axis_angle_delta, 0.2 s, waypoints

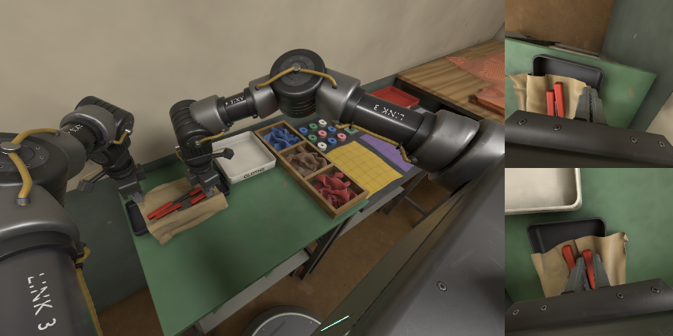R 573 10 33, 1 -5 -100, -100 -5 0, 15. L 659 192 46, 0 0 -100, 100 -8 0, 2. Base. Camera 161 175 615, 52 -43 -74, -60 -80 5

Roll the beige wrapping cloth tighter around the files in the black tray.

right position: 0.0 -1.2 0.4; rotation: -0.99 0.10 0.00 1.5; gripper: 0.7
left position: 0.0 0.0 0.0; gripper: 0.3
base: 0.0 0.0 0.0
